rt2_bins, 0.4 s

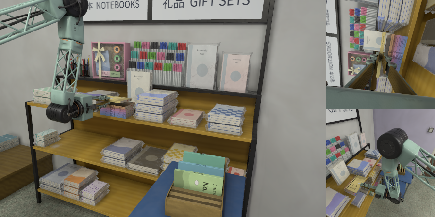R 643 576 283, 65 76 -4, -2 -3 -100, 12. Base. Camera 542 -752 590, 31 91 -26, 95 -31 4

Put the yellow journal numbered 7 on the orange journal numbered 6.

0 134 132 121 135 121 128 255 128 128 128
